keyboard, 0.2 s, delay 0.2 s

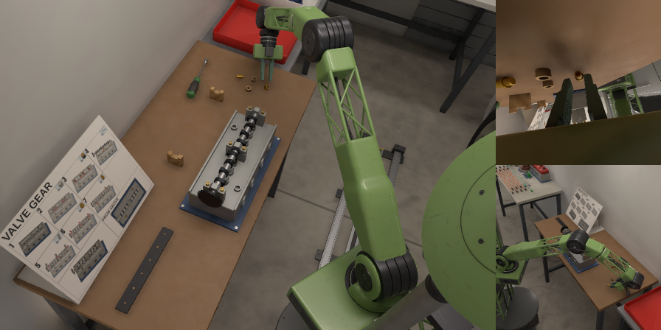R 199 1183 1263, 3 69 -72, 100 0 3, 21. Base. Camera 1205, 9 81 58, 99 -11 0

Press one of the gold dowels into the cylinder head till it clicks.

> f5 s5 x21
